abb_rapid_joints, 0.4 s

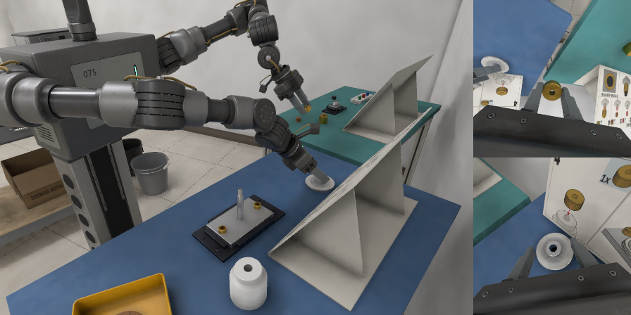R joints 91 -21 -115 52 -32 -9 -56, 658 242 48, 52 49 -70, 69 -73 0, 70. L joints 126 57 -122 126 -74 -23 151, 537 420 167, 58 19 -79, -1 97 23, 35. Torso joints 690. Base. Camera 842 -474 510, -48 72 -50, 84 54 -3
T_ROB_R: MoveAbsJ [91.0,-20.6,-114.6,51.6,-32.1,-9.4,-56.4], vmax, fine, tool0;
T_ROB_R: g_MoveTo 69.7;
T_ROB_L: MoveAbsJ [125.8,57.4,-121.8,126.2,-74.3,-22.7,151.1], vmax, fine, tool0;
T_ROB_L: g_MoveTo 35.0;
Set_torso [690.1];
Set_base [0.0,0.0,0.0];

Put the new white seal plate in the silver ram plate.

T_ROB_R: MoveAbsJ [87.7,-22.5,-116.4,46.5,-29.5,-9.0,-58.2], vmax, fine, tool0;
T_ROB_L: MoveAbsJ [125.9,57.4,-121.8,126.3,-74.3,-22.8,151.1], vmax, fine, tool0;
T_ROB_L: g_MoveTo 0.0;
